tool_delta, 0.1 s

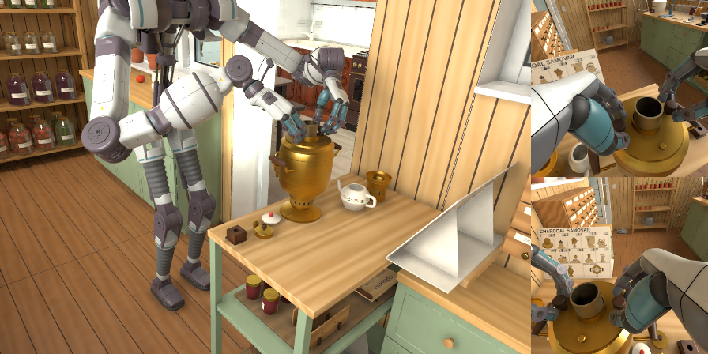R 111 403 1166, 49 84 26, 47 0 -88, 26, tips 21 35 153, 34 82 155, 8 83 154. L 207 402 1246, -36 90 -25, -57 -1 82, 25, tips 21 -36 153, 34 -81 154, 8 -82 154. Base. Camera 708, 2 43 90, 100 -5 0

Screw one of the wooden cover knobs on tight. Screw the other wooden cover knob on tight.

R500502500520501471501t500499500i500500500m500499500 L501500502517500464502t500502500i500500500m500500500 B500500500
